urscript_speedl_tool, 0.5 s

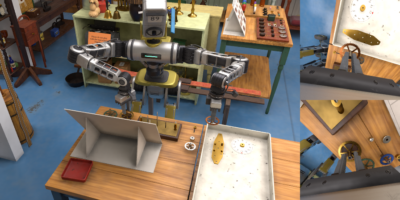R -137 997 1254, 0 100 0, -66 0 -75, 24. L 304 889 1069, 0 100 0, -20 0 -98, 11. Base. Camera 1049, 0 59 80, 100 0 0

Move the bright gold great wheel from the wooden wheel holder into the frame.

speedl(in_tool([0.000, 0.000, -0.020, 0.00, 0.00, 0.00]), a=5) # right
rq_move(255) # right
speedl(in_tool([0.000, 0.000, 0.000, 0.00, 0.00, 0.00]), a=5) # left
rq_move(254) # left
set_base([0.000, 0.000, 0.000])
